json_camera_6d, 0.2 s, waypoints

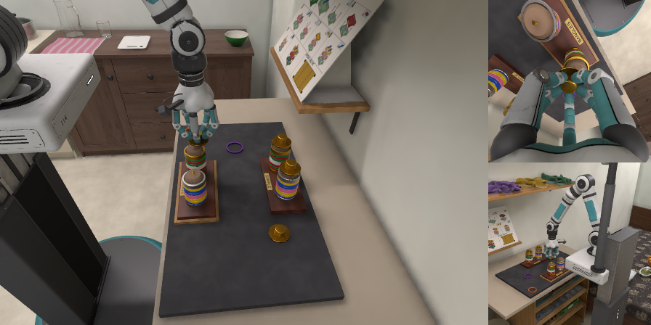R -125 -78 757, -2 74 67, -7 -67 74, 21, tips 0 -20 146, 18 -6 146, 10 14 146, -11 14 146, -18 -6 145. Base. Camera 1464, 3 -74 -67
{"arm": {"position": [-0.125, -0.078, 0.757], "rotation": [-0.997, 0.034, -0.068, -0.073, -0.666, 0.742], "gripper": 0.021, "thumb": [0.000, -0.020, 0.146], "index": [0.018, -0.006, 0.146], "middle": [0.010, 0.014, 0.146], "ring": [-0.011, 0.014, 0.146], "little": [-0.018, -0.006, 0.145]}, "base": [0.000, 0.000, 0.000]}

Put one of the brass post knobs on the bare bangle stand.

{"arm": {"position": [-0.138, -0.077, 0.767], "rotation": [-0.995, 0.045, -0.089, -0.096, -0.669, 0.737], "gripper": 0.007, "thumb": [0.000, -0.006, 0.140], "index": [0.002, -0.001, 0.137], "middle": [0.001, 0.001, 0.137], "ring": [0.002, 0.001, 0.135], "little": [-0.005, -0.002, 0.138]}, "base": [0.000, 0.000, 0.000]}
